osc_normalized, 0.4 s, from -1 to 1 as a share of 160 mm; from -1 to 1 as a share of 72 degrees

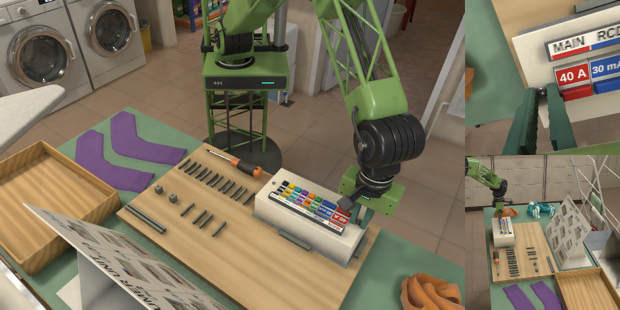R 951 307 92, -1 0 -100, -58 -81 0, 14. Base. Camera 1437 62 720, -75 -5 -66, -4 100 -3

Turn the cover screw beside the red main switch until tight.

[-0.006, -0.005, -0.006, 0.000, 0.000, -0.002, 1.00, 0.000, 0.000, 0.000]
